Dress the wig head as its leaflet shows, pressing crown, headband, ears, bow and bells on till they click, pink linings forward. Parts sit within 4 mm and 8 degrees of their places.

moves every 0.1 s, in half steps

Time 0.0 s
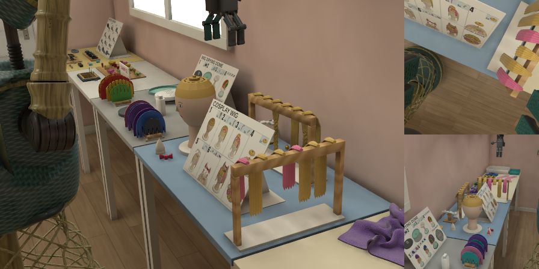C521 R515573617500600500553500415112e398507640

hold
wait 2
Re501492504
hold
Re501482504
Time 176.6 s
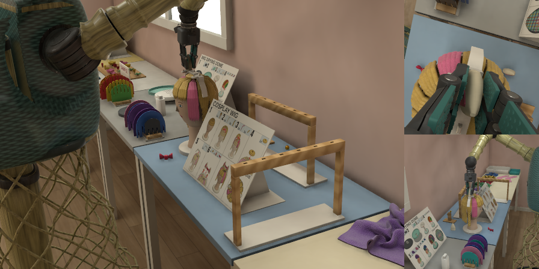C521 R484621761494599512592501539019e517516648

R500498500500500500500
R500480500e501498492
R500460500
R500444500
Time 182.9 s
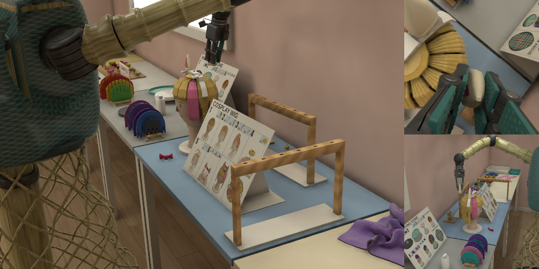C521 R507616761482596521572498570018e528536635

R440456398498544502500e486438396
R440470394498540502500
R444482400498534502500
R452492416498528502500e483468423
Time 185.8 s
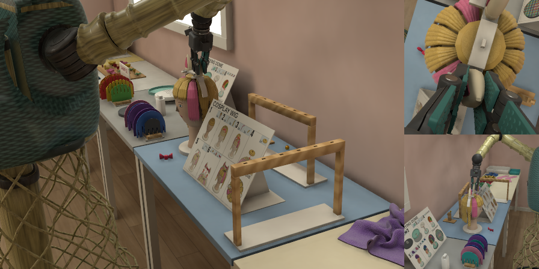C521 R495620735491596526591498541018e524525610

R500518500
R500520500
hold
hold
hold
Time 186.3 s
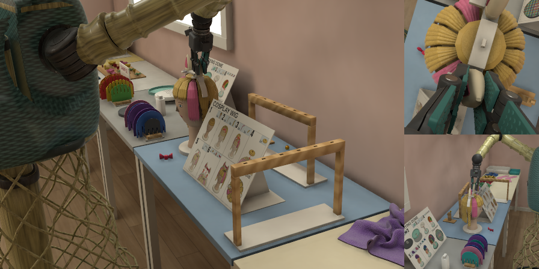C521 R495621735491596526591498541018e524525609

R500508500
R500498500
R500496500
hold
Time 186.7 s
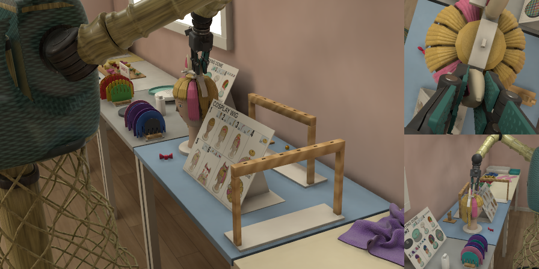C521 R495621735491596525591498542018e524525610

hold
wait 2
R500498500500500500511
R500496502
R500478502
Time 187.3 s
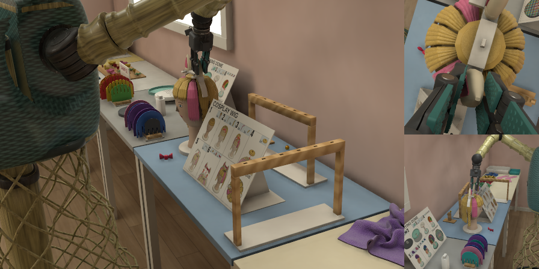C521 R495620735491596525591498541030e524524610

R498458500e493488489
R498442500500502500500e490480485
R494438501500504500500e487474488
R479440508500516500500e482462502
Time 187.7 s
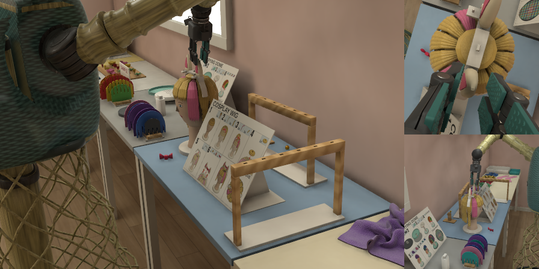C521 R495609735491596525592498540030e522520607

R458450515498530500503e474448517
R433474522498540502500
R412498526498546502500
R404528527498550502500e455428589
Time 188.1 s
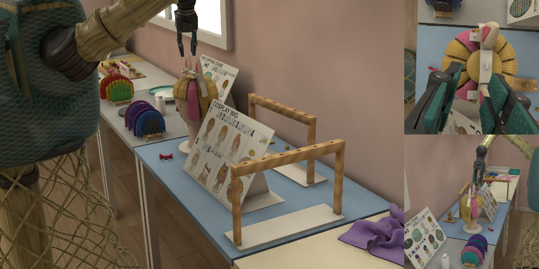C521 R482603739498597526599499513033e514507616

R404554527498552502500e451436609
R413574524498556502500e445444622
R421584521498558502500e442454632
R428590515500558502500e439468636
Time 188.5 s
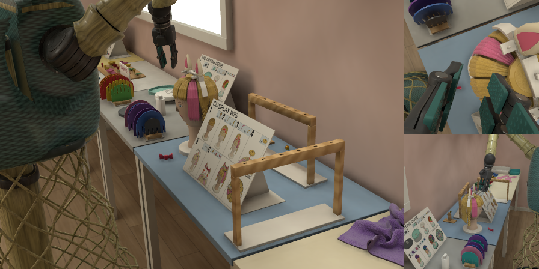C521 R463617745508597524596499472033e503494642

R432596510500558502500e441486638
R441604503500558502500e445508636
R450610496500558502500e456530632
R466616484500556502500e474550618
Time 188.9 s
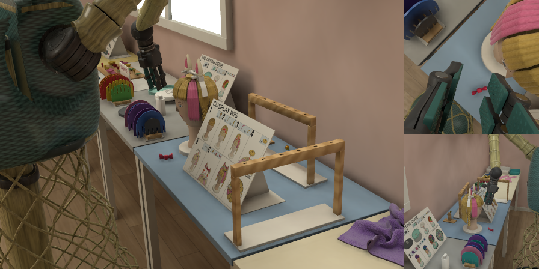C521 R450640746517597518575499434033e491495672

R481618474500556502500e494570600
R498618468500554500500e512586580
R511616461500552500500e527596562
R517614458500550500500e537602547
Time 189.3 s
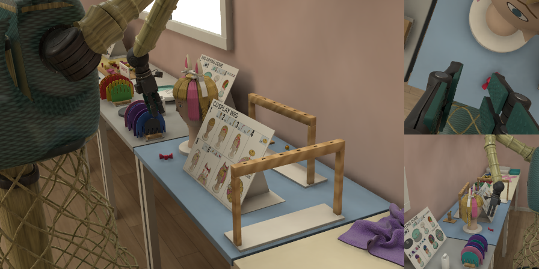C521 R449666739522597510543500410033e493513690

R521614456500548500500
R521608458500544500500
R523602460500542500500
R518580468500532500500
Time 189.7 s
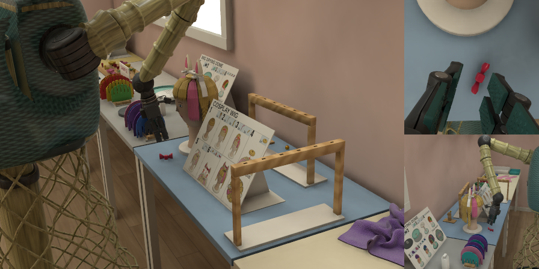C521 R454690730524597503511500401033e502536696

R513556479500520500500
R505530489
R500510496500502500500
hold
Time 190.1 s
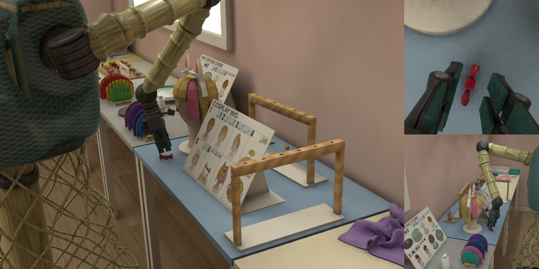C521 R455698727524597500501500400033e505544696

hold
R500516500500502500500
R500532500500504500500
R502538500
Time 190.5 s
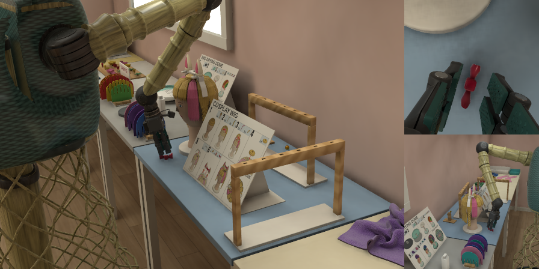C521 R455700727524597500500500400033e505548697

R500534500500502500500
R500520500e511530495
R500508500e518526484
Re512516487
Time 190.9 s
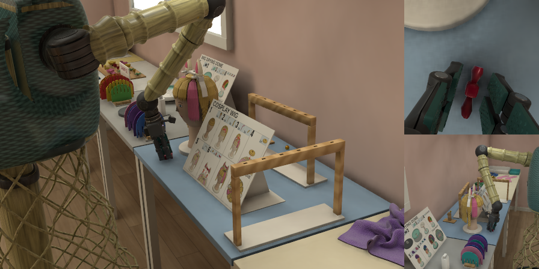C521 R456706727524597500499500400033e507554696

hold
R498500500
R498500500500500500468
R500500500
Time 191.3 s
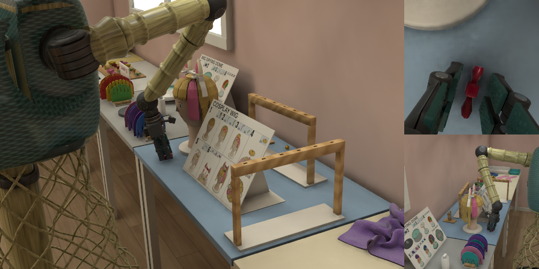C521 R455706727524597500499500400026e508555696

hold
hold
hold
hold
R500478500500498500500
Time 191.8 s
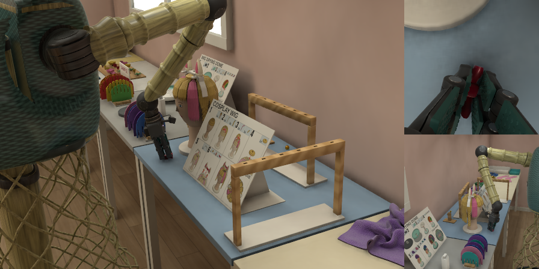C521 R456706727524597500499500400013e508555696

R500452504500494500500
R496426514500476500500
R489410521500456500500
R486400531500446500500
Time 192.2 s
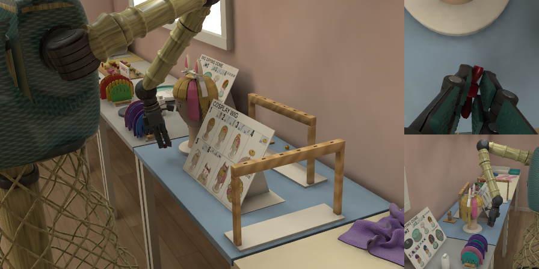C521 R455691730524597504517500401013e504539694

R485398539500444500500
R485398542500442500500
R485394544500440500500
R485392544500442500500
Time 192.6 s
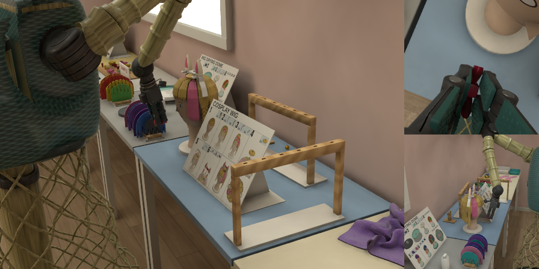C521 R452669739520597514557500418013e494513690

R487392543502442502500e460400449
R496392534502444502500e474412434
R503394525500446500500e487424422
R510408513500452500500e504448418
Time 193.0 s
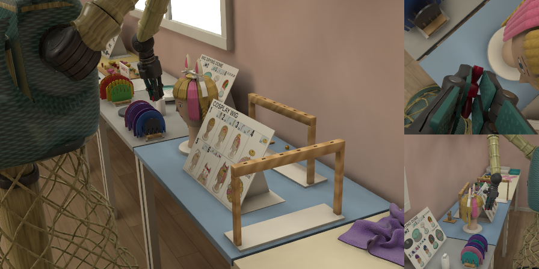C521 R450645746513597520586500449013e487493676

R513422506502458500500e522470418
R522422503502460500500e538484406
R528412499500458500500e549498393
R541408497500454500500e565518383
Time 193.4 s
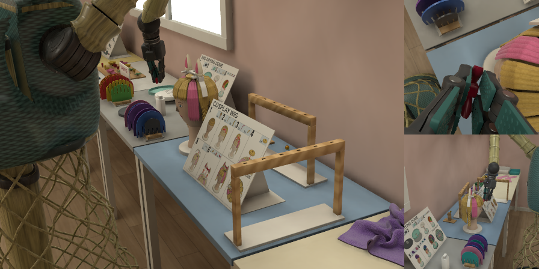C521 R453630747507597524597500474013e493489656

R553410496500450500500e573536382
R571426499500448500500e580560391
R589446499500446500500e578576403
R600470502500448500500e570582424
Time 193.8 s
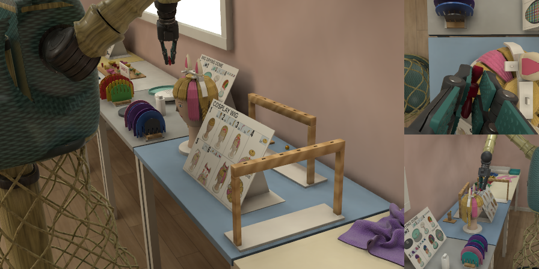C521 R468610746496597524598500517013e509500632

R600492502500454500500e559580445
R578512503500466498500e542562473
R548526504500482498500
R524532505
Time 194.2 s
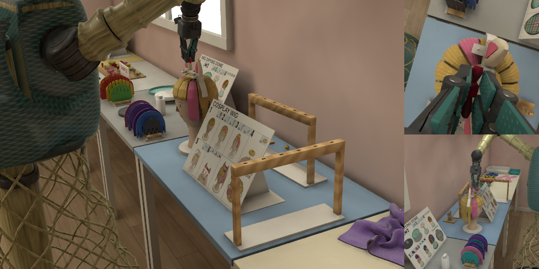C521 R485611746489597522591501542013e519513624

R511530505498498498500
R504522502
R502510502500500500500
hold
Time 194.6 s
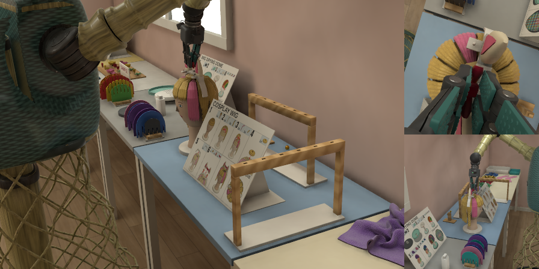C521 R487616747490597521590500543013e520515626

hold
hold
hold
R508502503498502500500
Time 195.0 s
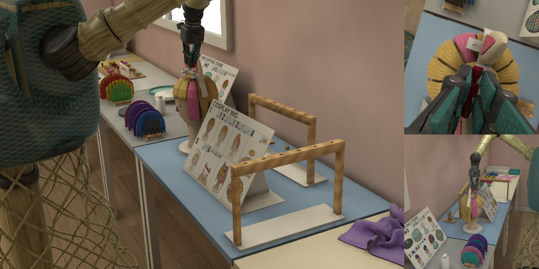C521 R487616747490597521590500543013e520515626

R515506506496502500500
R513508508496502500500
R507510507
R502510502e503508504
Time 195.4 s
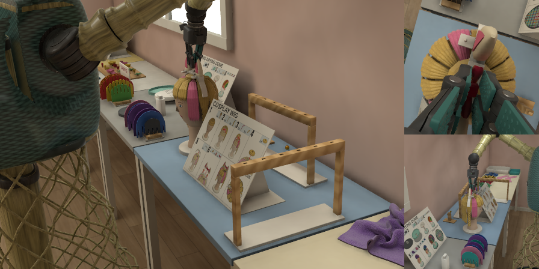C521 R490618748490598519591501541013e520516628

R500510500e504510502
R500510498
R500510500
hold
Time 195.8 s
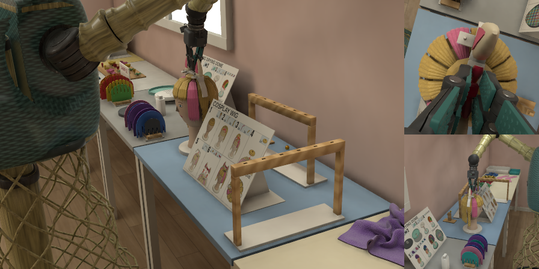C521 R490620748490598519591501541013e520517628

hold
hold
hold
R500508500
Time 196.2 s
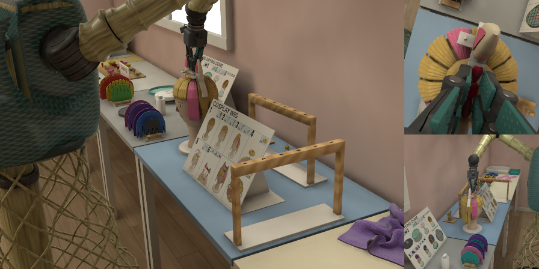C521 R490620748490598519591501541013e520517629

R500514500
R500514500
R500514500
R500514500
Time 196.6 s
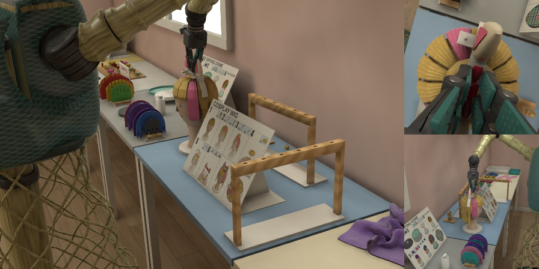C521 R489621748490597520591500541013e520517629

hold
hold
R500506500
R500498500
R500496500
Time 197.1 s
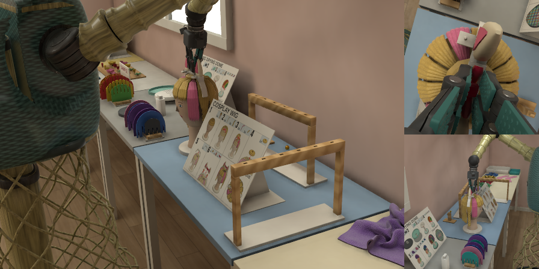C521 R489621748490598520591501541013e520517629

hold
hold
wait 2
R500498500500500500511
R500496500
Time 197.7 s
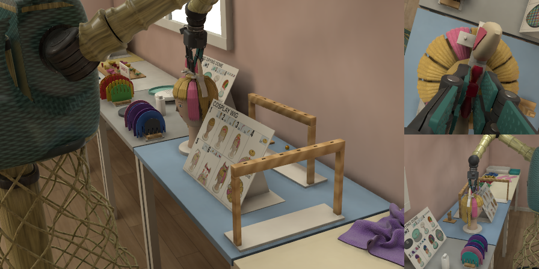C521 R490621748490598520591501541023e520517629

R500478500e499496492
R502458502e495490487
R515448508498506500500e491482489
R533450512498514498510e488480497
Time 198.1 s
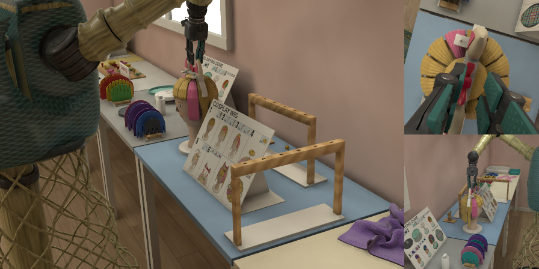C521 R492612749491598519592501538027e519515627

R558462519496524498500e490482503
R578482522494532499500e495490511
R594514521496538500500e500502518
R603542516496542500500e505514523
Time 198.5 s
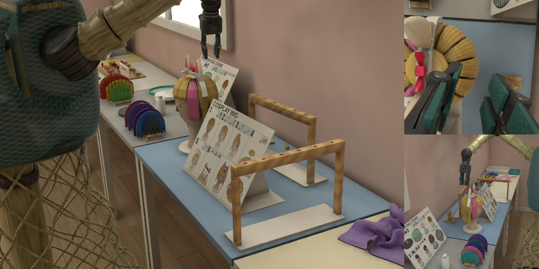C521 R510611753496598518599501514034e518513629

R604566509496542500500e511526527
R600578504496538498500e514532530
R594586503494536497500e514536534
R590590503494538499500e514540538
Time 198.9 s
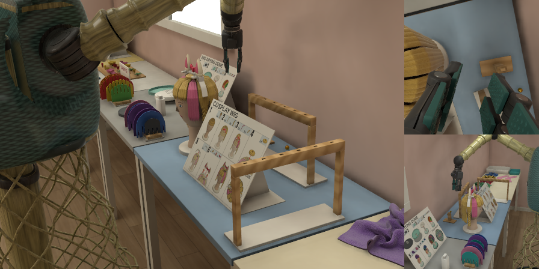C521 R531628754501599514599501485034e521520636

R589592501492542501500e513544544
R589590499490544501500e512548550
R589592499490544501500e512556548
R587594496494542501500
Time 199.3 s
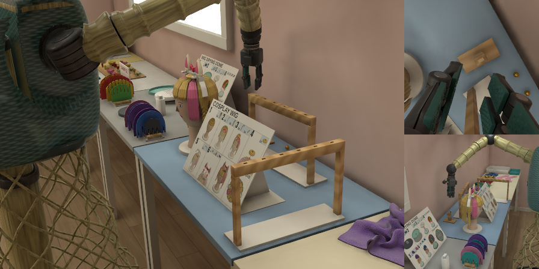C521 R550647754502600506589501454034e524531646

R583598494496540502500
R578600487496540502500e512568536
R567604478496546502500e513570528
R559608465496552500500e512568518
